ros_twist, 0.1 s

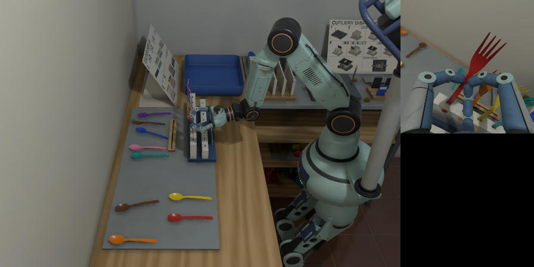R 558 -72 1038, 97 18 -17, 18 -98 -2, 5, tips 0 -14 133, 7 6 129, -7 6 130. Base. Camera 530 1086 1973, -1 -76 -65, -100 0 2

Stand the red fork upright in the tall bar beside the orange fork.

twist: {linear: {x: -0.001, y: 0.001, z: -0.008}, angular: {x: 0.00, y: 0.00, z: 0.00}}
gripper: {position: 0.000}
thumb: {thumb_x: 0.000, thumb_y: 0.000, thumb_z: 0.000}
index: {index_x: 0.000, index_y: 0.000, index_z: 0.000}
middle: {middle_x: 0.000, middle_y: 0.000, middle_z: 0.000}
cmd_vel: {linear: {x: 0.000, y: 0.000}, angular: {z: 0.00}}
